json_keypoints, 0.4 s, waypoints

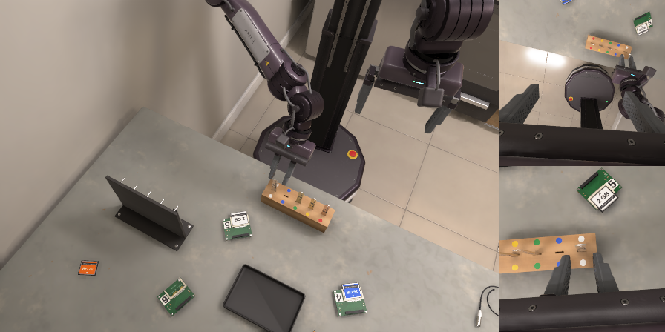R 493 -55 87, 49 -8 -87, -15 -99 0, 28. L 505 123 446, 0 0 -100, 0 -100 0, 110. Base. Camera 968 9 962, -48 -15 -87, -33 94 2
{"right": {"points": [434.3, -45.9, 191.2, 496.9, -31.5, 87.0, 489.6, -79.3, 87.2]}, "left": {"points": [505.0, 122.4, 566.3, 504.7, 57.5, 446.2, 504.8, 187.5, 446.3]}, "base": [0.0, 0.0, 0.000]}

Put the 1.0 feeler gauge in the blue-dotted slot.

{"right": {"points": [415.2, -52.9, 230.6, 478.0, -37.8, 126.5, 470.5, -87.0, 126.7]}, "left": {"points": [504.5, 122.4, 566.4, 504.4, 57.4, 446.4, 504.4, 187.4, 446.5]}, "base": [0.2, 0.2, 0.000]}
